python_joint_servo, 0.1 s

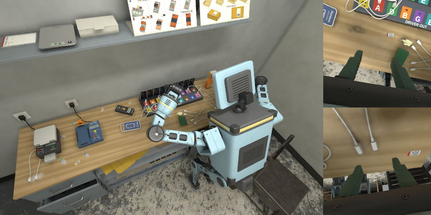R joints 126 44 -108 102 111 -93 48, 429 -238 884, -41 -5 -91, 13 -99 0, 58. L joints 144 70 -82 121 102 -103 53, 424 339 1104, 25 1 -97, 1 -100 0, 56. Torso joints 386. Base. Camera -233 760 2036, 54 -30 -78, -40 -91 6
right.servo_j([2.203, 0.770, -1.880, 1.786, 1.943, -1.620, 0.836])
right.gripper.move(0.058)
left.servo_j([2.505, 1.229, -1.432, 2.116, 1.784, -1.806, 0.923])
left.gripper.move(0.056)
torso.move(0.386)
base.move(0.000, 0.000, 0.000)

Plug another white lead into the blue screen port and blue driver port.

right.servo_j([2.161, 0.758, -1.886, 1.763, 1.921, -1.597, 0.824])
